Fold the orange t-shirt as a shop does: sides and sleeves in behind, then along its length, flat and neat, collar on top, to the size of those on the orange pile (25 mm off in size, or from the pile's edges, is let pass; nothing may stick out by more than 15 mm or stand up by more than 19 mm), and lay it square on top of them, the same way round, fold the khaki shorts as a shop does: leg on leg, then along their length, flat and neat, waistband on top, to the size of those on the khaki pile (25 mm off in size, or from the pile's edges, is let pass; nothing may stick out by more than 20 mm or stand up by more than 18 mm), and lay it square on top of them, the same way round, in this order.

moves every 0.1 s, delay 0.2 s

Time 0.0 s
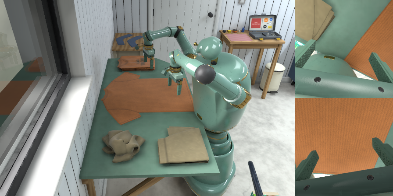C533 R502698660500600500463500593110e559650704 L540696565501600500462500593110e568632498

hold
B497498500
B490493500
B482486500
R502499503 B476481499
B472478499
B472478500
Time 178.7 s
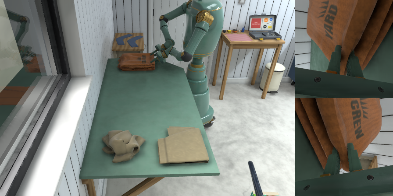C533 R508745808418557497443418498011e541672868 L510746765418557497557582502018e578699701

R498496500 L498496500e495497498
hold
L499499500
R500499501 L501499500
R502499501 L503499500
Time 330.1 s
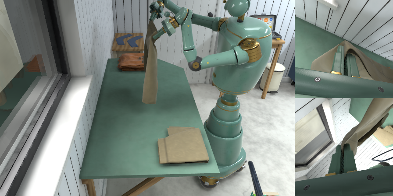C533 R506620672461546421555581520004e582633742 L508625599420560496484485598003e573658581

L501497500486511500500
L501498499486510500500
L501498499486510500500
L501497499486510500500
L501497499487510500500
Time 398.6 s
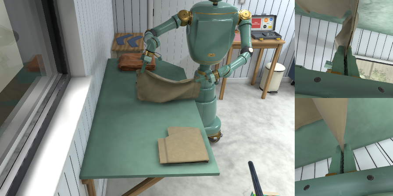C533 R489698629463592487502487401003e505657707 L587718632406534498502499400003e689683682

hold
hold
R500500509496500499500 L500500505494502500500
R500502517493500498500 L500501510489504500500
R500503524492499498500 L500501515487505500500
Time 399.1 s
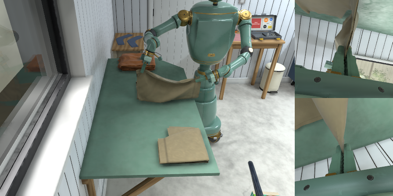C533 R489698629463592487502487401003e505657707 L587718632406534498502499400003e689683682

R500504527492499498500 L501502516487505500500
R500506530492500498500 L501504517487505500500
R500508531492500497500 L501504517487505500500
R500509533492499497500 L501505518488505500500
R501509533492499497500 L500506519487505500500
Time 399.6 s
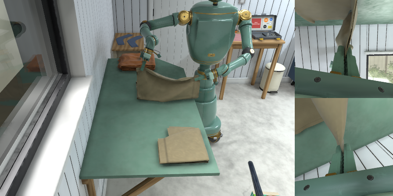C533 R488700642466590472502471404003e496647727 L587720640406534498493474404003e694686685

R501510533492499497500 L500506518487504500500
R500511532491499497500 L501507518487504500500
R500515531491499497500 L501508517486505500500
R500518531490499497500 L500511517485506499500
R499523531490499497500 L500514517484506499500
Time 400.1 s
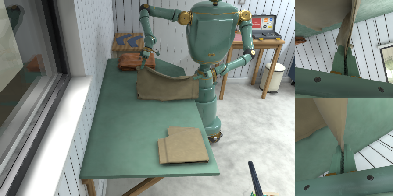C533 R488706659470585457502455411003e495618740 L587723650406534498485452414003e698690689

R499527531490498498500 L500516518484506500500
R500530529490498498500 L500517517484506500500
R500530527490498498500 L500517516484506500500
R500529524490498498500e500529524 L500517514484506500500
R500528521490498498500e500528519 L500516512484505500500
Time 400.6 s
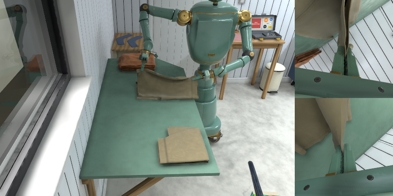C533 R487720676475577441501439421003e495619750 L586732660406534498475429434003e699695695

R501526518492498498500e500523509 L500515511487504499500
R501524516494499498500e498516496 L500514509489504499500
R500523514495499499500e497513487 L501515508490504500500
R500522512495499499500e495511479 L501513507490503500500
R500521512495499498500e498513474 L501513507490503500500
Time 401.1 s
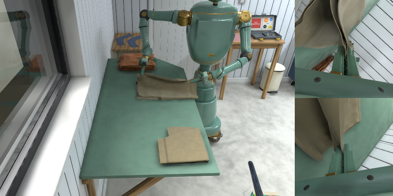C533 R487735685480567429501427431003e495632757 L586740666406534498470415457003e698699700

R500518509495499498500e499513472 L500511506490504500500
R500515507495499499500 L500509504491504500500
R500510504495499499500 L500506503491503500500
R501505502 L500503502
hold
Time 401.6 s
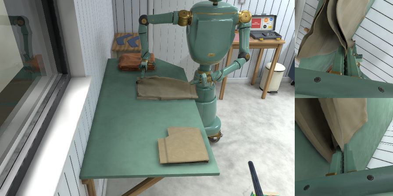C533 R487745690484561422502421438003e494639743 L586746669406534499467409475003e696702705

hold
L501500500
L501500500499500500500
hold
hold
R499501501499500500500 L500501502
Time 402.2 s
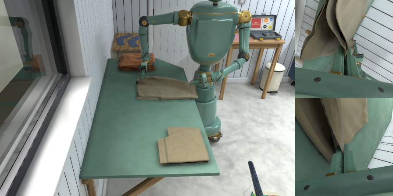C533 R487746690484560421501420439003e494641740 L586747669406534498467408479003e695702706

R499503501498499499500 L500503504501500500500
R499505502498499499500 L500505506
R497506503498500500500 L501506508
R497506503498500500500 L501507508501500500500
R497506503498499500500e502510494 L501507508
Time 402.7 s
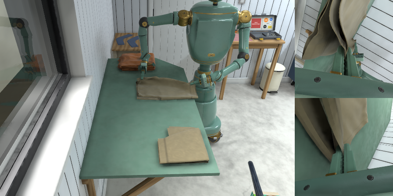C533 R486747691486558420501419441003e494643738 L586748671406534498467408478003e695703707

R498506503498499500500e502509496 L501506507501499499500
R499505502498499499500e502508496 L501505506
R499503501e501505498 L501503504e499504507
Le499504505
hold
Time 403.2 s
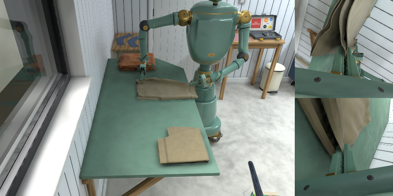C533 R485750692487555418501417444003e495648734 L587752675406535498467409476003e695704710

hold
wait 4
R500498499500500500514 L500498500500500500515
R500496499500500500519 L500497501
R500495499 L500497501
R500495500 L501497500
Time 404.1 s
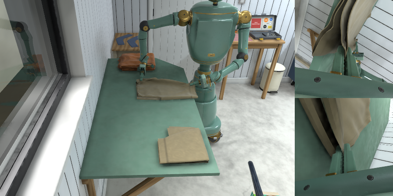C533 R485751692488555418501417444015e495648734 L587752675406535498467409476012e695705711

R500495503 L505497500
R501496507 L509498501
R501496513 L515499501
R501496516 L519500500500500501503
R502495516 L519499500
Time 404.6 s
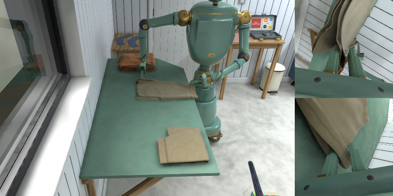C533 R485748693488555418501417444022e494646736 L589751675406535498466409476018e698705711

R502494514500500500506 L518499500501500500504
R502494510504500500500 L515497500506498500500
R503492508507500500508 L512496499511496500503
R504489506509500500500e499476514 L510493499513496501500e506499499
R504487506509500500504 L510490498513495501500e512495497
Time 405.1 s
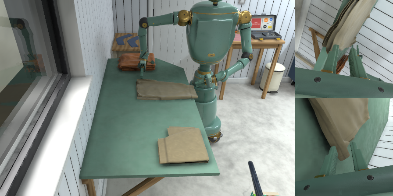C533 R486746701487557419501418442028e494642740 L598750675406535498467410472022e706705713

R505485506510499500500 L509488497513495500500e513494494
R506484504509499500504 L508488497514495500505
R506484504509499500500 L505488497514495500500
R506484503509500500505 L503488496513496500500
R507484501510503498500 L502488495512496500500
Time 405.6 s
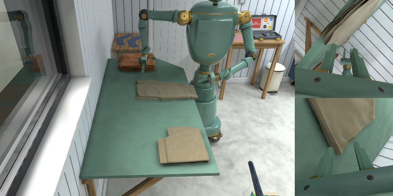C533 R488740704487569429501428430041e494628748 L603746674406535498471419450030e713702711

R509484500510505496505 L501489495511495498503
R511482497510506496500 L500489494511495497500
R513480494510506496505 L500489493511495498500
R515480492510506496500 L501490492511495498500
R515480491510506496505 L501489491511496497503
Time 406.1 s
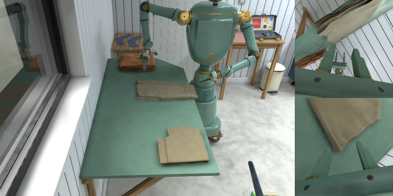C533 R492731705486581443495442418051e497615752 L604740671407537497475433430033e716698706

R515480491511506496500 L501489491511496497500
R514481490511506496505 L500490491511495497500
R514483490510506496500 L500491492511495497500
R513485491510507496505 L500491492511495497504
R511488493510507496500 L501493494511495498500
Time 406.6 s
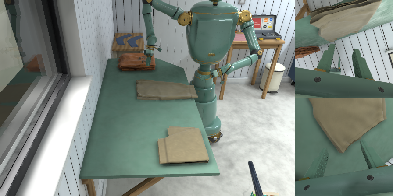C533 R500719699487593464480462409066e502598738 L605734666410543497480453414036e717694700

R508490495510506496500 L501495495510496498500
R505494497
L500499500502499499500
R500500501500500500500
hold
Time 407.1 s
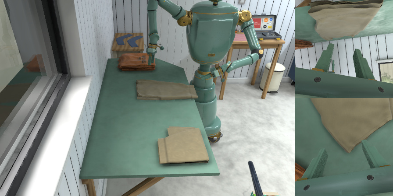C533 R506713695490598482469479407071e513588719 L605731663412547498486470406040e717691696

hold
hold
hold
R499499500
R495500497498502501500
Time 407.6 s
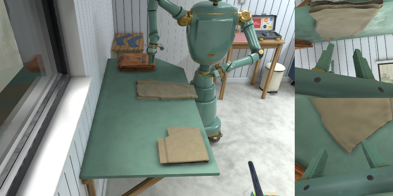C533 R506713695490598482469479407071e513588718 L605731663412547498486470406040e717691696

R488502492495506502500
R480504488492510503500
R473506485490514504500e483517520
R467508483489518505500e479524525
R463511483489522505500e477531527
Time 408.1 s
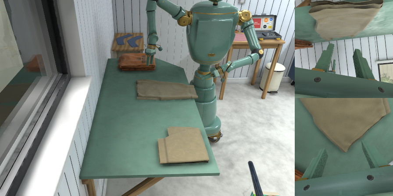C533 R501714692485596476462472412071e510591722 L605731663412547498486470406040e717691696

R462517486489524505500e477540526
R466524489491526504500e478548524
R473531491494528502500e481556519
R484537492497528500500e486561511
R499541487499527497500e491564503
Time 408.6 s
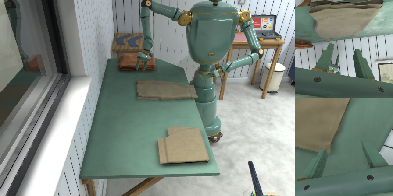C533 R482722684466588468434453441071e498609735 L605731663412547498486470406040e717691696

R516536474500526493500
R533527459500525489500
R548518450501522487500e510556470
R558508446502516485500e514544463
R563497445503511484500e518535459
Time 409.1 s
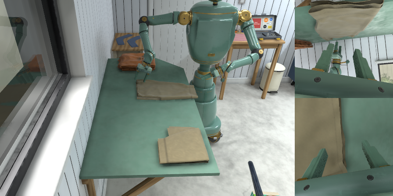C533 R485742673463592485409461483071e494643734 L605731663412547498486470406040e717691696

R564490451504507485500e520527459
R560484456504503487500e521518460
R554481463503500488500
R545481471502499490500
R533484480502498493500
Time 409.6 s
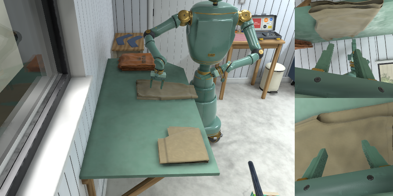C533 R515741648486599496401486500071e504661712 L605731663412547498486470406040e717691696

R520488488501498496500
R509494495
hold
hold
R500502500500500500488
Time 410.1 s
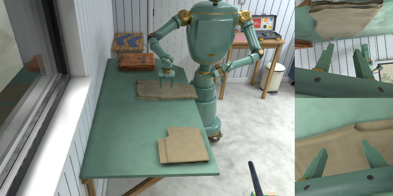C533 R534733636500600500400500498071e511663703 L605731663412547498486470406040e717691696

R500510500
R500519501500500500479
R500525501
R500527500500500500489
R500525500
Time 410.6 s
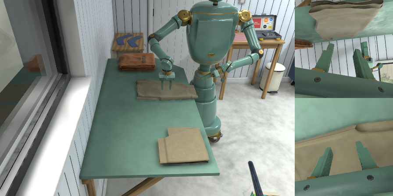C533 R534738636500600500400500498047e512665702 L605731663412547498486470406040e717691696

R501522500
R500517500500500500500
R500513500
R500511500
R500510501
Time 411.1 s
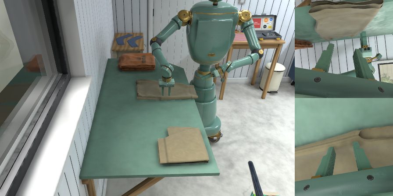C533 R534751636500600501400500498036e516671701 L605731663412547498486470406040e717691696

R500507501
R500504500
hold
hold
R500501500
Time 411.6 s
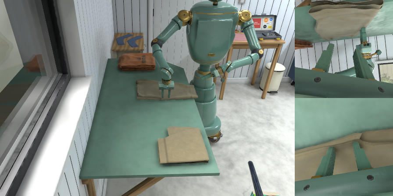C533 R534755636500600501400500498036e518673701 L605731663412547498486470406040e717691696

R500503500
R501504500
R501504501
hold
R500503500
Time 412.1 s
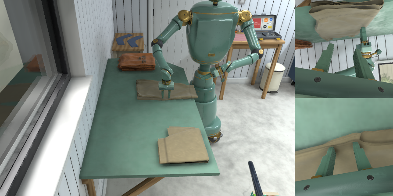C533 R534756636500600500400500498036e518674700 L605731663412547498486470406040e717691696

R501504500
R501504500
hold
hold
R501494500
R503489500
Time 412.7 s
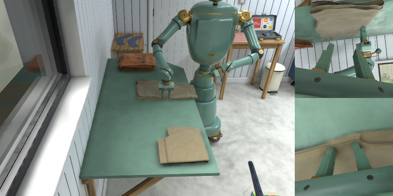C533 R534757636500600500400500498036e519674700 L605731663412547498486470406040e717691696

R505487500
R508487501
R514491501
R521497502
R529500502500500499500
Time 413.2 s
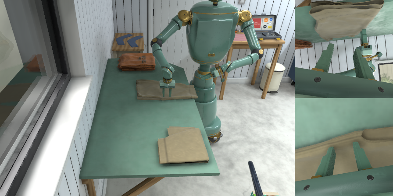C533 R535753635500600500400500498036e517672701 L605731663412547498486470406040e717691696

R533500502
R532499502500500500500
R527501502
R519509501
R511517501
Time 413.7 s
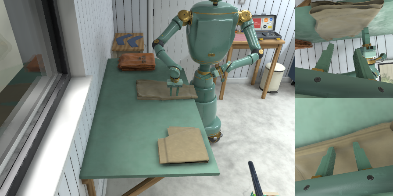C533 R551751636500600500400500498036e521674698 L605731663412547498486470406040e717691696

R505516501
R501510500
R500506500
R500506501
R499506501
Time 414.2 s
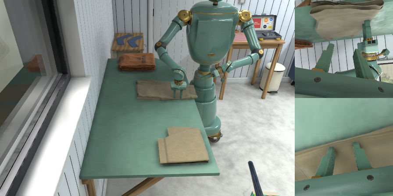C533 R556757637500600500400500498036e525678697 L605731663412547498486470406040e717691696

R499505501
R500499502
R501492502
R503486501
R506483500
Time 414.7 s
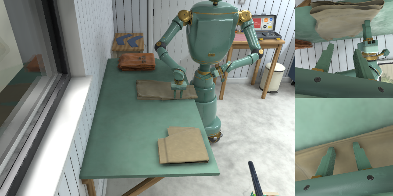C533 R557756637500600500400500498036e525678697 L605731663412547498486470406040e717691696

R513489501
R520496501
R528499501
R534499501
R533499502
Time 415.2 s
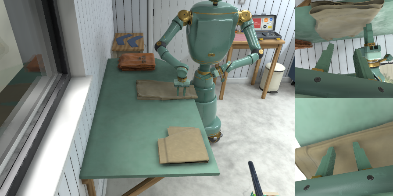C533 R564751637500600500400500498036e525677696 L605731663412547498486470406040e717691696

R527501502
R518509501
R510517501
R505516501
R502510500
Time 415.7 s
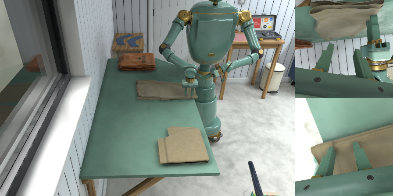C533 R578754638500600500400500498036e533680691 L605731663412547498486470406040e717691696

R500506500
R499506500
hold
hold
hold
R499496501
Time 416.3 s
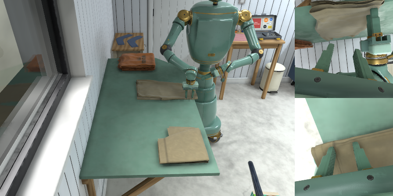C533 R579757638501600500400501498036e535682692 L605731663412547498486470406040e717691696

R499486502500500501503
R500476501
R501470503500501501505
R502468506500501502500
R505466508500500504504
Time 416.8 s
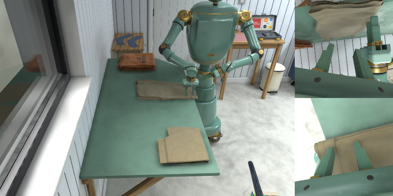C533 R579752638500600500400500498039e533680691 L605731663412547498486470406040e717691696

R507465512501500505500
R510466515501500505504
R510470514500500505500
R508477512500500504500
R504487507
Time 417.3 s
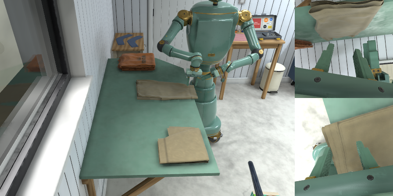C533 R583732644492600499400492499051e529672688 L605731663412547498486470406040e717691696

R501495502501500501500
R500499501
hold
hold
B500502496
B499505488
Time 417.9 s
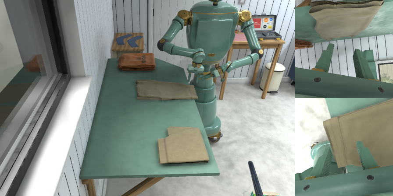C533 R584727646489599500401489498051e530669686 L605731663412547498486470406040e717691696

B499508480
B498511473
B498514465
B498517457
B498521449
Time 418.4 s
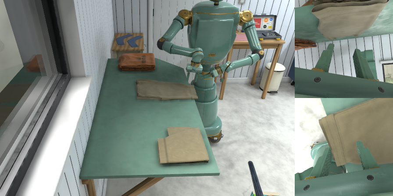C533 R581727650489599500401489504051e529669692 L603731665412547503481470407040e717691692

B497523443
B497525438
B497528433
B497530428
B497531424
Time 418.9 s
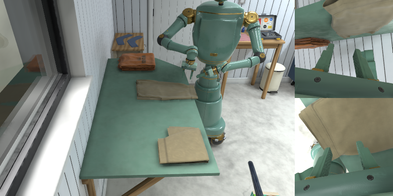C533 R573727663490599502403489524051e531669715 L598731674414547521463470412040e714691677

B497532422
B497533419
B497533418
B497533418
B497533419
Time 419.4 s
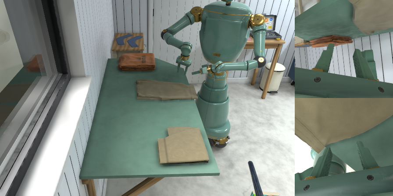C533 R567727684491599505414489550051e541669746 L593731688424547544439470427040e706691657

B497533420
B497532422
B497531425
R500500500 B497530428
B497527433
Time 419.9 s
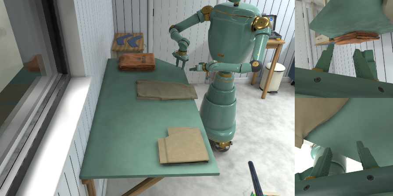C533 R567727707493599508434489574051e561669774 L593731703441547565420470449040e691691640

B497525439
B497523444
B498520451
B498517458
B498514466
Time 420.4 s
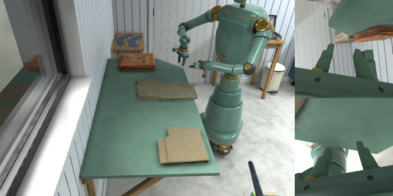C533 R571727724495599509452489587051e583669792 L596731714457547577410470468040e676691630

B499511474
B499507481
B499504489
hold
hold
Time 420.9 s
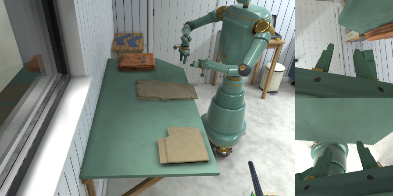C533 R576727734496599510465489593051e595669799 L599731720468547582406470481040e668691626

hold
R502500498501497502500 L501499495504495497500
R504499495503494504500 L501499489508491494503
R506499493503493505500 L502499486510489493500
R506499492503493505503 L501498485510489493500
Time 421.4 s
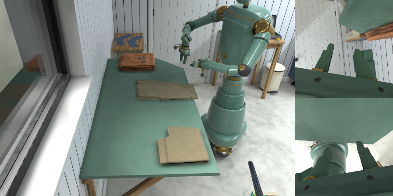C533 R576727734495599510464488593051e595669799 L599731720467546583406472478040e669692626

R506501493503493505500 L502499484509489493500
R506501492503493505500 L502499484509489493500
R508501491503493505500 L502500483510489494500
R508500490504493505500 L502500481510488494503
R508501489504493504500 L502500481510488493500
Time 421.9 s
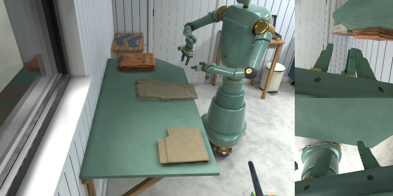C533 R579728730484598515453479586054e594670794 L600730711456536582411491456043e680695623

R508502489503493504500 L502500480510489493500
R508502489503493505500 L502500479510489493500
R509501489503493505503 L502500479509489494500
R509501488503494505500 L502500479509489494500
R508502488503494505500 L502501479510489493503
